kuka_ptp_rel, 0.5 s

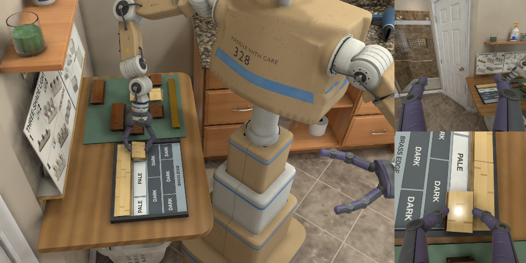R joints 54 65 -103 109 -19 -26 152, 340 -317 34, 37 24 -90, 74 -66 13, 43, tips 0 -30 145, 0 30 146. L joints -3 52 53 113 -75 32 155, 371 377 467, 65 -76 -7, -76 -65 2, 126, tips 0 75 146, 0 -74 147. Torso joints 653. Base. Camera 952 498 1119, -54 -46 -71, -66 75 1

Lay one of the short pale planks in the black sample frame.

R: PTP_REL {A1 -0.01, A2 -0.05, A3 0.00, A4 -0.07, A5 0.01, A6 0.02, A7 0.00}
R: GRIP(52.6)
R: SET_thumb({thumb_x 0.0, thumb_y -29.3, thumb_z 8.3})
R: SET_index({index_x 0.0, index_y 39.8, index_z 13.3})
